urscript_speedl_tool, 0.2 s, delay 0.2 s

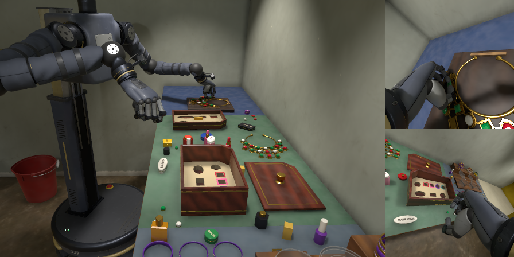R -121 307 755, 4 100 -3, 85 -5 -52, 16, tips 17 25 106, 17 68 108, 6 44 74, -10 40 66, -21 39 60. L 113 484 1607, 4 100 4, -66 6 -75, 3, tips 18 -34 106, 19 -57 108, 7 -45 62, -10 -43 56, -22 -42 50. Base. Camera 1290, 1 39 92, 100 -2 0

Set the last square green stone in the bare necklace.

speedl(in_tool([0.000, 0.000, 0.000, 0.00, 0.00, 0.00]), a=5) # right
rq_move(213) # right
set_thumb([0.000, 0.000, 0.000]) # right
set_index([0.000, 0.000, 0.000]) # right
set_middle([0.000, 0.000, 0.000]) # right
set_ring([0.000, 0.000, 0.000]) # right
set_little([0.000, 0.000, 0.000]) # right
speedl(in_tool([0.000, 0.000, 0.003, 0.00, 0.00, 0.00]), a=5) # left
rq_move(255) # left
set_thumb([0.000, 0.000, 0.000]) # left
set_index([0.000, 0.000, 0.000]) # left
set_middle([0.000, 0.000, 0.000]) # left
set_ring([0.000, 0.000, 0.000]) # left
set_little([0.000, 0.000, 0.000]) # left
set_base([0.000, 0.000, 0.00])
